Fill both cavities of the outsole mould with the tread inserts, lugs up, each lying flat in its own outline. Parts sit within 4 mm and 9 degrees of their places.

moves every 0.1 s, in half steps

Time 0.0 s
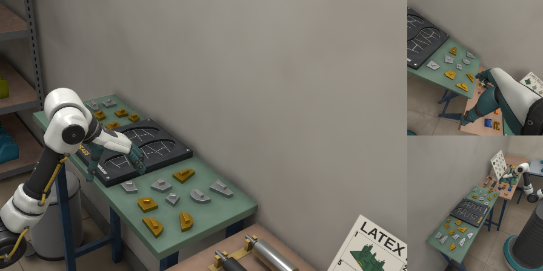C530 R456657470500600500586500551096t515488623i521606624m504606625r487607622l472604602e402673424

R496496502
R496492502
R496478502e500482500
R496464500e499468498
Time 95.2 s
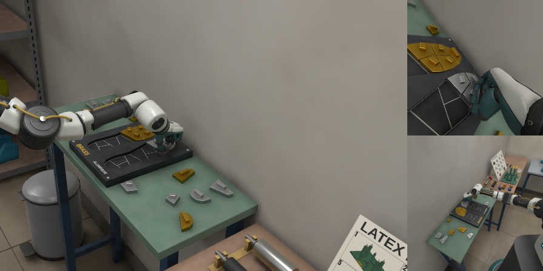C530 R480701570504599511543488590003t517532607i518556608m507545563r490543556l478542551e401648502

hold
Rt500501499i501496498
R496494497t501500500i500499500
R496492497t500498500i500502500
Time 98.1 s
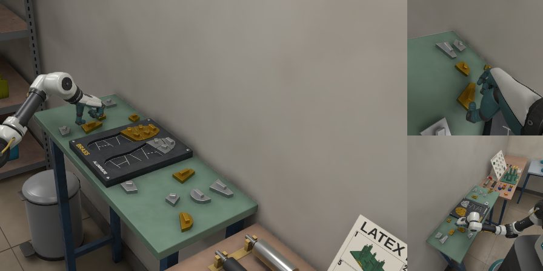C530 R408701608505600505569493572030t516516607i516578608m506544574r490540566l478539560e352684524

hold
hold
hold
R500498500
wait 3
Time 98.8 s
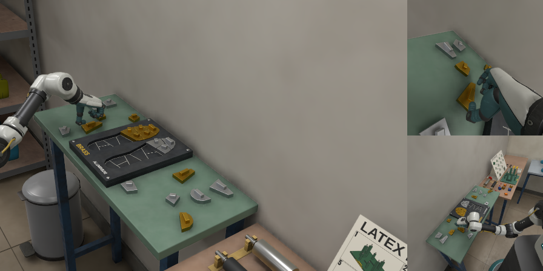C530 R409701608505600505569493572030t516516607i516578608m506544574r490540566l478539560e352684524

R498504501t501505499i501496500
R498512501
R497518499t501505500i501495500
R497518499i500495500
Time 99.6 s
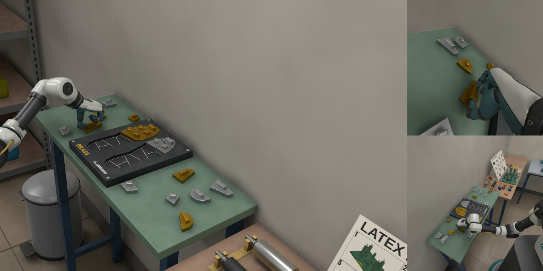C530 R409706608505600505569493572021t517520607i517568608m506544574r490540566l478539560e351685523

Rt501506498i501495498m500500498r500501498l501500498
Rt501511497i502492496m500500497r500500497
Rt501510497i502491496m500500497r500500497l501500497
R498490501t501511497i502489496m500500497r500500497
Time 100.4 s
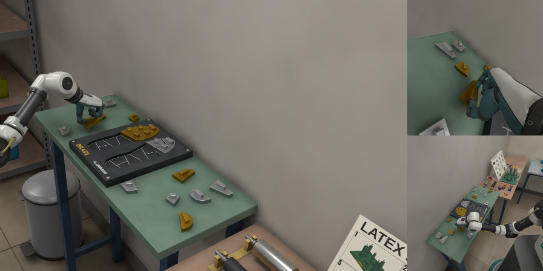C530 R409700608505600505569493572018t517523607i518568608m506544567r490540559l479539554e352684524

R508450493500490500500m500500497r500501497l500501498
R519464485500476500500
R532476475500462500500m500500497l500501498
R545484466500448500500
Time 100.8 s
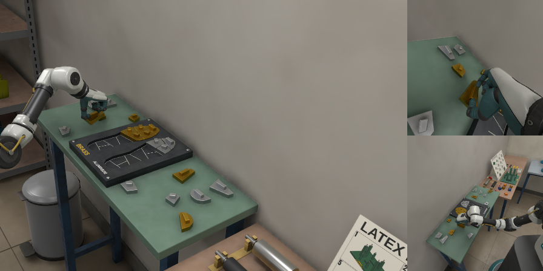C530 R414694605504600506554493584018t517523607i517568608m506544564r491541557l479540552e363681519

R552484462500440500500m500501498r499501499l500501499
R555486459500434500500
R554488457501432502500
R554490457499432503500r500502499
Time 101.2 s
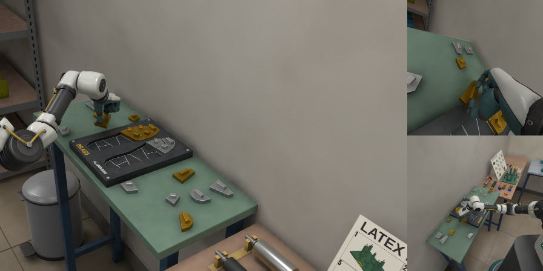C530 R423693598501600506518494598018t517523607i517568608m506545562r490542556l478541551e386667502

R557492458499432503500
R558492459500432500500
R558494459500434500500
R553496459501436502500
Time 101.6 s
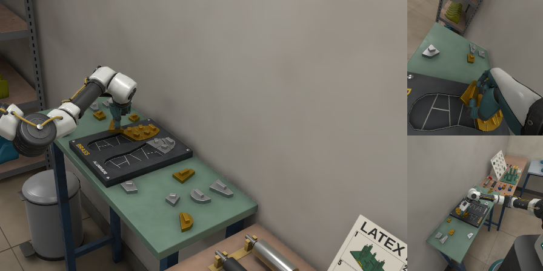C530 R436692589498600505468495595018t517523607i517568608m506545562r490543556l478541551e397654502

R546502463501440502500
R536508471500450500500
R523510480500464500500
R511510487500478500500
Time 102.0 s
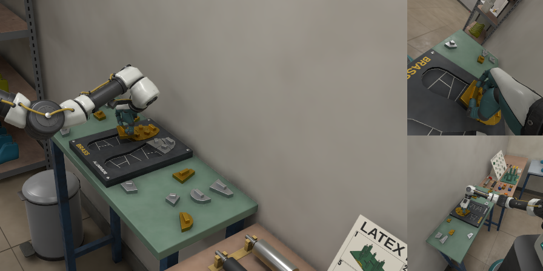C530 R443694584495600504443494582018t517523607i517568608m506545562r490543556l478541551e399650515

R501510493
R497508495
hold
R496498497
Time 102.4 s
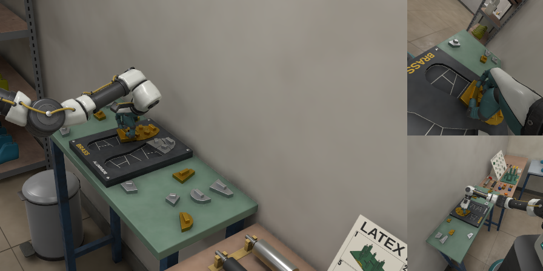C530 R444697583495600504439494579018t517523607i517568608m506545562r490543556l478541551e399650518

hold
hold
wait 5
R495492498
R494492497
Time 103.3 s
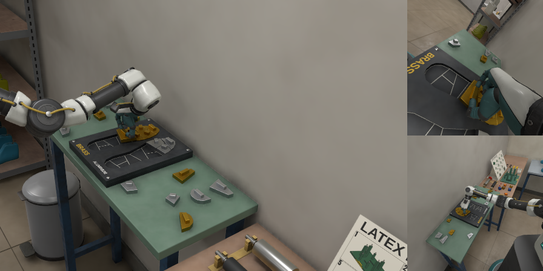C530 R443697583495600504439494579018t517523607i517568608m506545562r490543556l478541551e399650518

hold
R496494497
hold
hold
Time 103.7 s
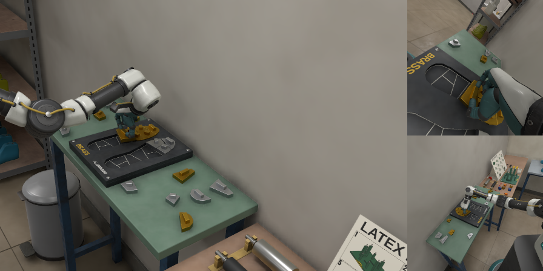C530 R443697583495600504439494579018t517523607i517568608m506545562r490543556l478541551e399650517

R496498502492498498500
R496502505485496497500
R496504505487498498500
R496504500
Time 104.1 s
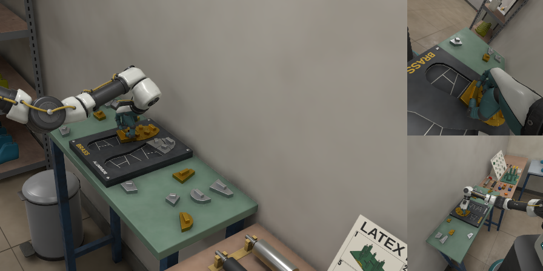C530 R443698584496600497438500578018t517523607i517568608m506545562r490543556l478541551e397650523

R496500500
R495496503
R495496503504500500500
R496500500507500501500
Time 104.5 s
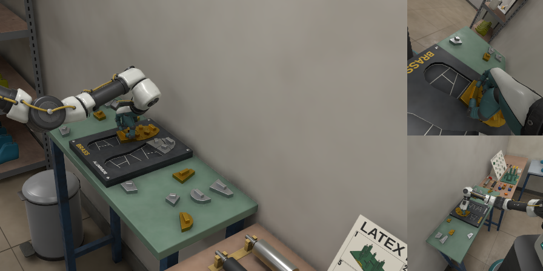C530 R443699585496600498438499579018t517523607i517568608m506545562r490543556l478541551e397650523

R497504495509500500500
R499504494507500501500
R496504493
R496500497
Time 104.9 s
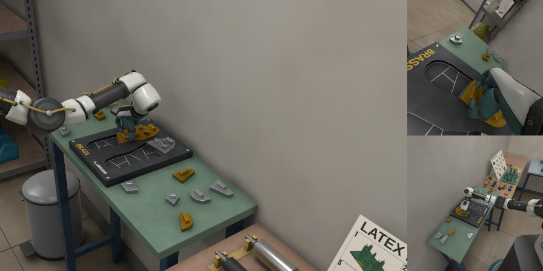C530 R443701584496600502438496578018t517523607i517568608m506545562r490543556l478541551e397651521

hold
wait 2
R496496497t499506497i501494498
R496494497t500499500i500499500
R496492497t500498500i500502500
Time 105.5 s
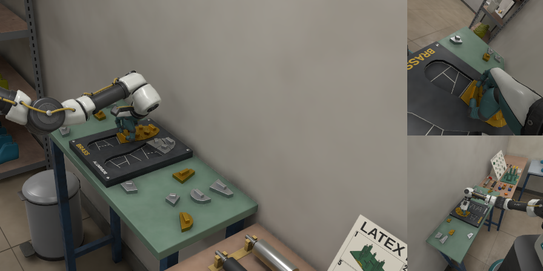C530 R443702584496600502438495578018t517523607i517568608m506545562r490543556l478541551e397651521

R496488497t500495500i500504500
R498482496t497494500i499507499m500499503r500499502l500499502
R495478496500498500500t499497499m500499507r500496503l500499504
R484474500504494498500i499503500m500498507r500499505l500499503
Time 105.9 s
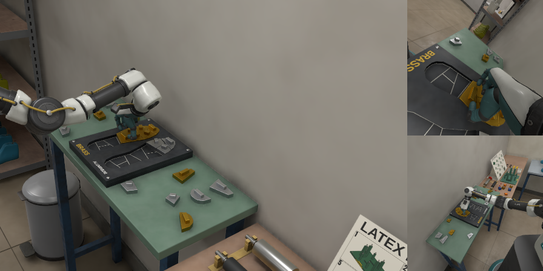C530 R443699584496600502437496578027t515517607i516576607m506543567r490540558l478540554e398650521

R468476504504488495500t501501499m500500506r500499503l501499505
R444480510508478493500i500499500m500500505r500501505l501499504
R420486516511468492500l501499504
R398490522513460491500m500500503r500501503
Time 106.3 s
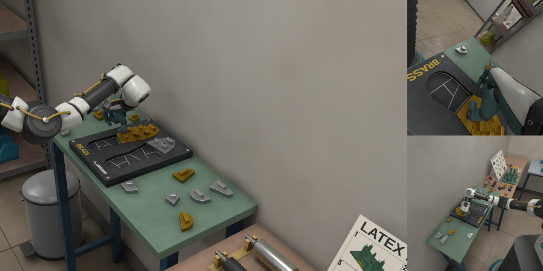C530 R432696587500600508425495566026t516518606i516575608m506543573r490541564l479539559e397653514

R388494525515456490500r500500502
R386496526518454490500
R386496526518452492500r500499501
R386496526519452494500r500499501
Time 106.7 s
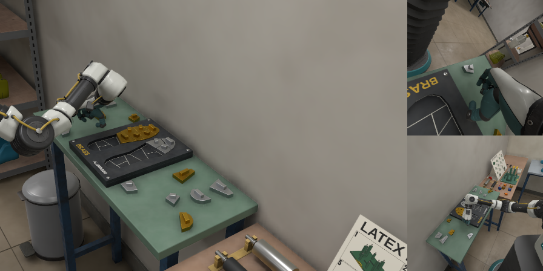C530 R410695592503598520408495539026t516518606i516575608m506543574r490541565l479539559e392661510

R386498526520452496500
R394504524519456497500
R409510521517462498500
R431518515512472500500
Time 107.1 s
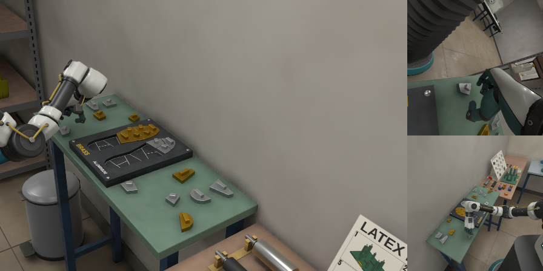C530 R390697598498595532401494510026t516518606i516575608m506543574r490540566l479539559e383669514

R453520510507482501500
R478516505504490500500
R491512500
hold
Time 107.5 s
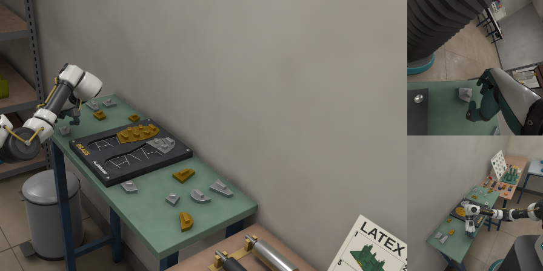C530 R386700599496594535400494504026t516518606i516575608m506543574r490540566l479539559e379672516

R497502499
hold
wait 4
R501498502
hold
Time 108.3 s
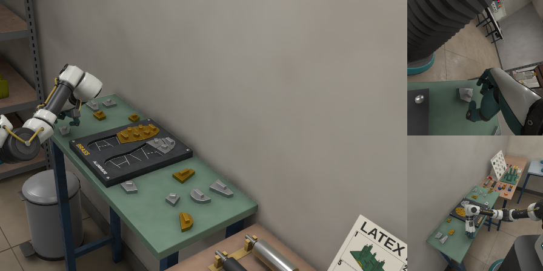C530 R386701599496594535400494504026t516518606i516575608m506543574r490540566l479539559e379672516

R498498501
hold
hold
R498504501t501504500i501495500
R496510502
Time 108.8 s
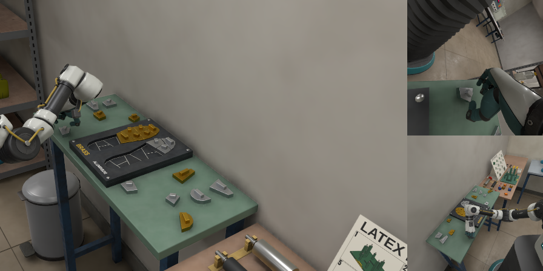C530 R387701599496594535400494504025t516519606i516574608m506543574r490540566l479539559e378673516

R496516502i501495500
R497518499t500502500i500495500
R499514498t500502500i500495500
R500504500500500500500t500503500i500495500
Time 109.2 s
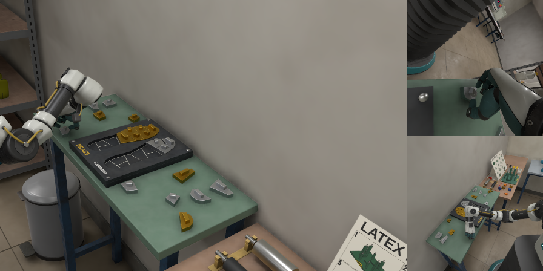C530 R387705599496594535400494504017t517523606i517567608m506543574r490540566l479539559e377674516

R498498501t501504500i501495500
Rt501504500i501495500
Rt500504500i500495500
Rt500504500i500495500
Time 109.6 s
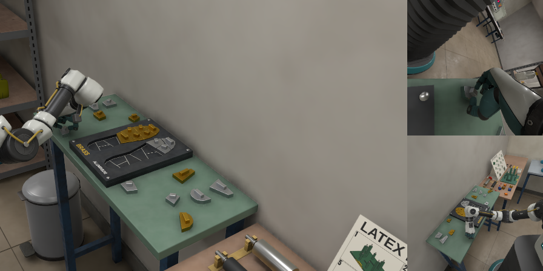C530 R387705599495594535400494504009t518528606i518561608m506543574r490540566l479539559e377674517

Rt500504500i500495500
Rt500504500i501495500
Rt500504500i501495500
Rt500500499i500499499
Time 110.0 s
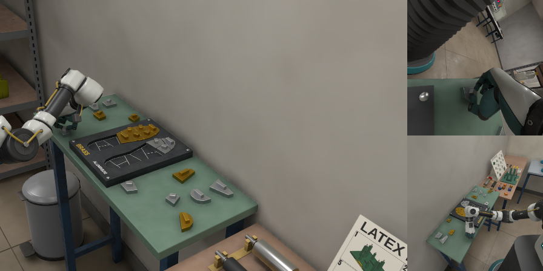C530 R387705599495594535400494504003t517532607i519557608m506543574r490540566l479539559e377674517

Rt500502498i500497497m500500498r500500499l500500499
Rt501505497i501495496m500500497r500500497l500500497
Rm500500497l501500497
R497490499t500506498i501493497m500500497r500500497
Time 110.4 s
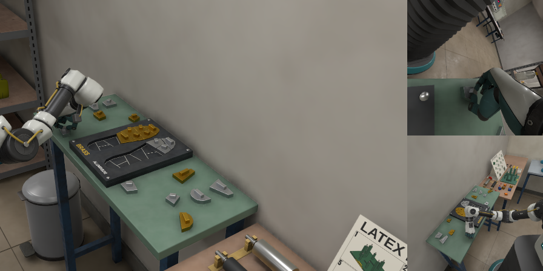C530 R387705599495594535400494504002t518533606i519557608m506543572r490540563l479539557e377674517

R497480499m500500497r500500497l501501497
R497466499t500505497m500500497
R497454499m500500497r500500497l500500498
R502452499500504500500m500500497r500500497l500500498
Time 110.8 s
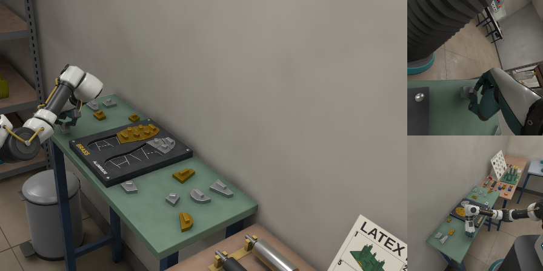C530 R387700599496594535400494504002t518533607i518557608m506543568r490540560l479540554e379672516

R509458495500512500500
R520470491500524500500m500500497r500501498l500501498
R536478487500538500500
R548484483500552500500
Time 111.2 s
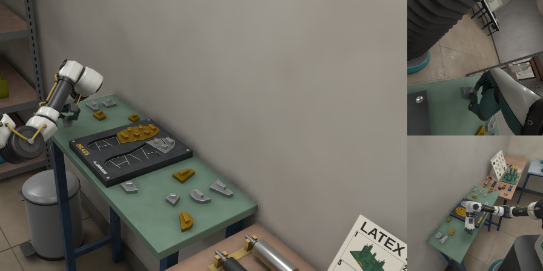C530 R390694598500594535401494515002t518533607i518557608m506543565r491540558l479540552e384668510

R557488480500562500500m500501499r499501499l500501499
R561490478500568500500
R563490477500568500500
R563490477502568499500m500501499r500502499l500501500
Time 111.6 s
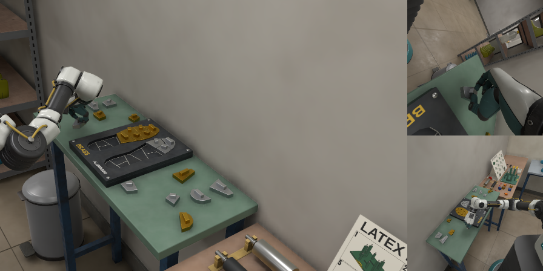C530 R402693594514594531416494555002t518533607i518557608m506544563r490541557l478541551e392659493

R564492479502568499500
R562492480502568499500
R564494479500568500500
R562496480500568500500
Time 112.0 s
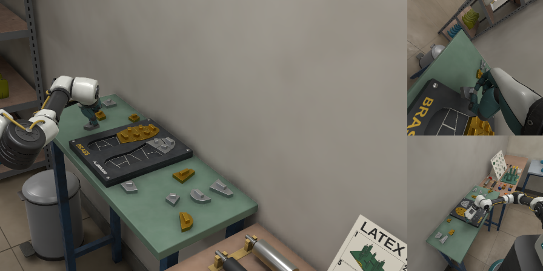C530 R416692589526594522449494586003t518533607i518557608m506545563r490543556l478542551e396648481

R564498479500570500500
R564498479499570498500
R564498476499570498500
R563498477499570498500
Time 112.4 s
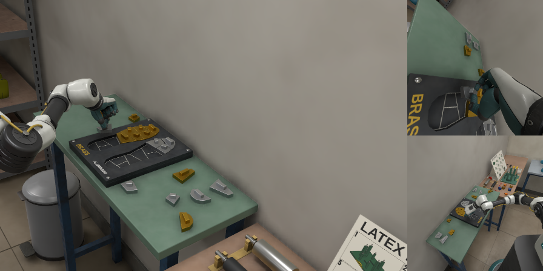C530 R430691583534594506499494600003t518533607i518557608m506545563r490543556l478542551e394651480

R564498476500570500500
R563498477500570500500
R564498476499570498500
R563498477497570499500
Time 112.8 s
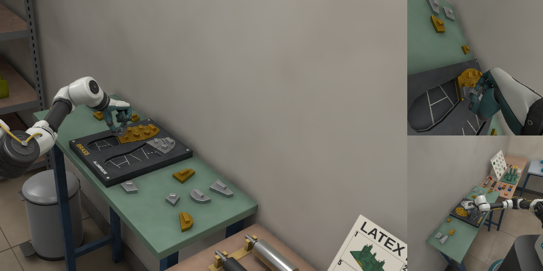C530 R442691578533594493539493592003t518533607i518557608m506545563r490543556l478542551e389660487

R563498477497570499500
R561498478498570501500
R560500476498570501500
R556502478498568501500
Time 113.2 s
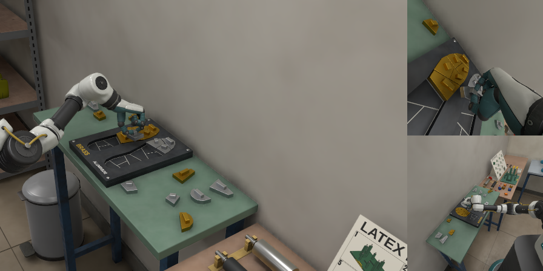C530 R456691573525594477580494560003t518533607i518557608m506545563r490543556l478542551e386667502

R550508479497562499500
R539512483497550499500
R527514487500536500500
R514514492500522500500
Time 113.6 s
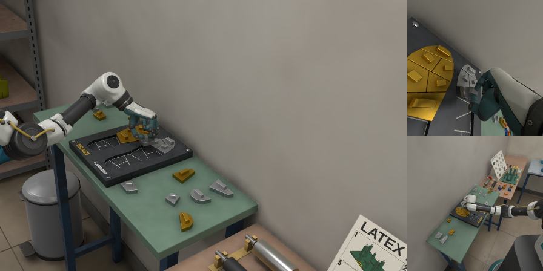C530 R465694569515594469596494529003t518533607i518557608m506545563r490543556l478542551e385667515

R503512496
R497508499
R497502499
R496500500
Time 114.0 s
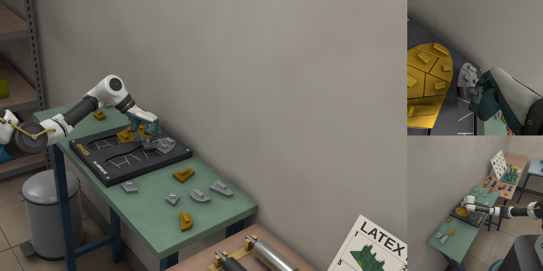C530 R466696568514594469597494525003t518533607i518557608m506545563r490543556l478542551e384668517

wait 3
R497496499
hold
hold
R499496498
R499498498
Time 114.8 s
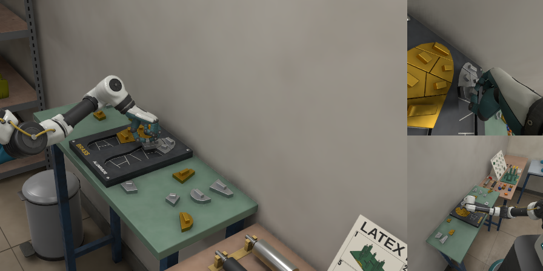C530 R466697568514594469597494525003t518533607i518557608m506545563r490543556l478542551e384668517

R499502498
R497506499
R497508499
R497510499
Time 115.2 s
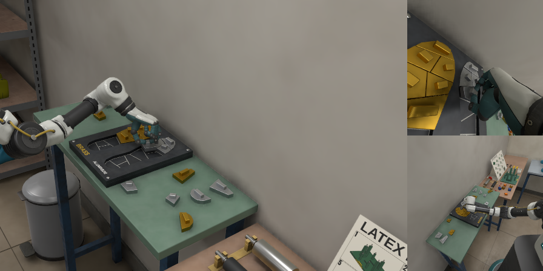C530 R466699568514594469597494525003t518533607i518557608m506545563r490543556l478542551e383668517

R496510502
R495508507
R498502508
R499498507
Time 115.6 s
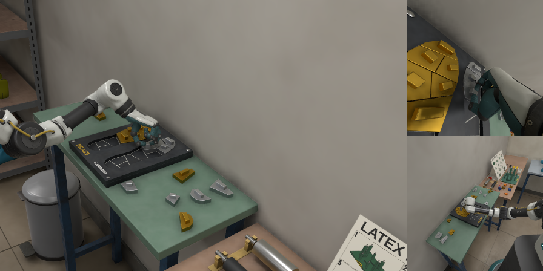C530 R466701569514594469597494525003t518533607i518557608m506545563r490543556l478542551e382669518

R501498502
hold
hold
hold
Rt500504498i501494497
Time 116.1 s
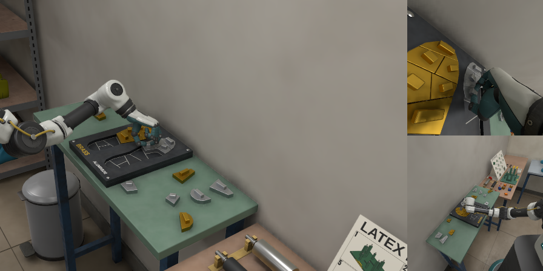C530 R466701570514594469597494525003t518533607i518557608m506545563r490543556l478542551e382669519

Rt500501499i500498499
R497492499t500499500i500501500
R497488499t500496500i500503500
R496482500t500494501i499505500
R494476501500498500500t499485500i498518499m500499505r500498504l501498503
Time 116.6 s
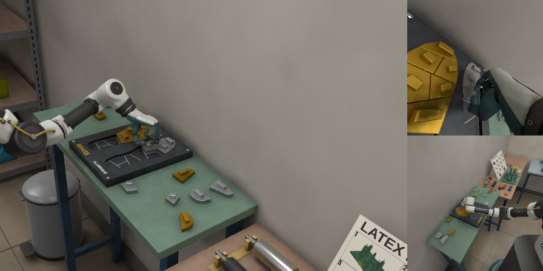C530 R466700570514594469597494525008t518529607i518560609m506545563r490543556l478542551e383668519

R498474508504490500500t498484503i497521502m500498507r500499503l500499503
R502476520508480502500m500498507r500498506l500499504
R507484537515462506500t499495501i499506501m500500506r500500504l500499502
R512488555521448509500m500500505r500500504l500500502
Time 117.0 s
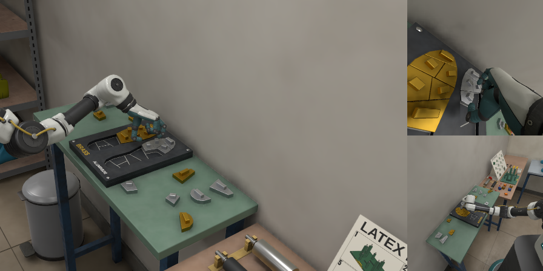C530 R467696574516596475593494537033t516514610i515580610m506543571r490541562l478540555e385667516

R514492563525438512500r500500502l501498503
R515492565524438514500r500500502
R510494552518450513500r500500502l501499503
R506494536514466508500r500500502
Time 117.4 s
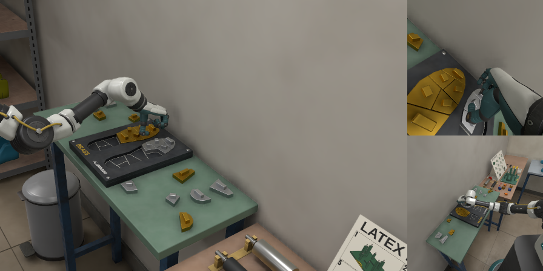C530 R470696586513599495572494569033t516514609i515580610m506543574r490541565l479538558e390662515

R501496518507482505500r500499501
hold
hold
hold
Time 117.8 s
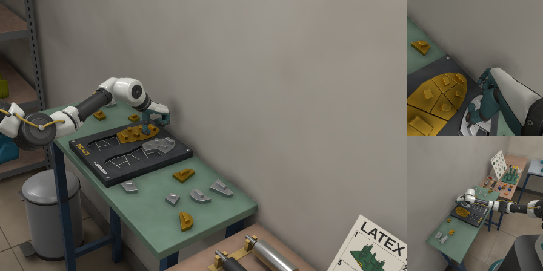C530 R470695589511599499567493574033t516514609i515580610m506543574r490540566l479539559e391660516

hold
hold
B500498495
B501493482
B502487464
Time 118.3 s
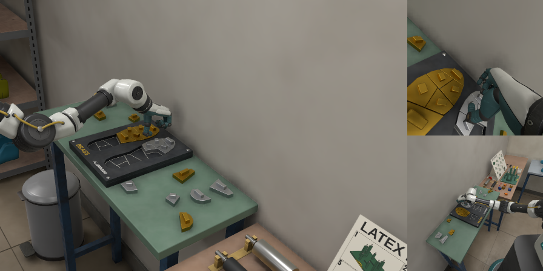C530 R473695583511599499569493572033t516514609i515580610m506543574r490540566l479539559e392660513

B503481448
B503478439
B503477438
B503480445
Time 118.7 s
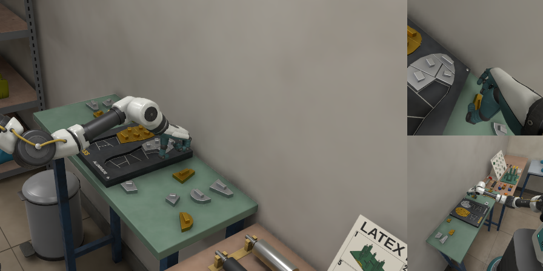C530 R489696551511599497579493561033t516514609i515580610m506543574r490540566l479539559e398660494

B502485460
B501492479
hold
hold
